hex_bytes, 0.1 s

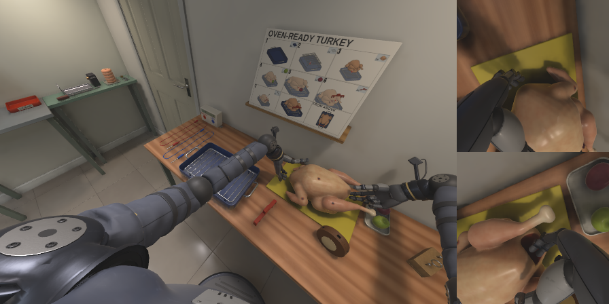R 510 553 314, -91 34 25, 37 92 10, 68, tips 15 5 124, 23 88 126, 6 88 125, -10 40 66, -22 39 60. L 312 545 425, 93 27 -26, 20 -94 -27, 96, tips 15 36 106, 21 -130 107, 4 -130 108, -13 -131 104, -31 -125 83. Base. Camera 1532, 0 72 70, 100 0 0

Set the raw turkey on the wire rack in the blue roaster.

8177FB8718148098294A88008008008008008008008008008008008008008008007F27D085E800800800000800800800800800800800800800800800800800800800800800800
